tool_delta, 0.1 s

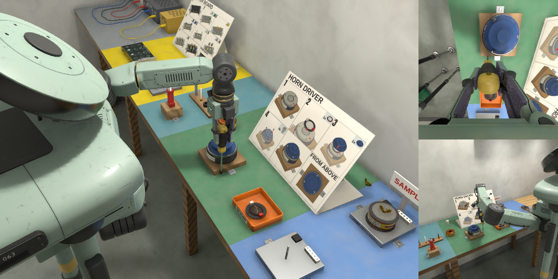R 43 760 978, 1 100 0, 89 -1 45, 31. Base. Camera 924, 0 62 79, 100 0 0

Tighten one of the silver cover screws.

R500500500501501497470 B500500500
